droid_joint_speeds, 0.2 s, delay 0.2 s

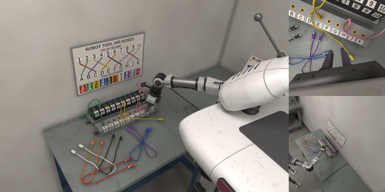R joints 58 106 -98 100 -75 66 -2, 789 -38 123, 18 15 -97, 67 -74 1, 24. Torso joints 619. Base. Camera -142 542 1025, 69 -41 -60, -47 -88 6

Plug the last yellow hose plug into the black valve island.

[-0.23, 0.03, -0.33, -0.26, -0.22, 0.43, -0.74, 0.78, 0.000, 0.000, 0.000, 0.00]
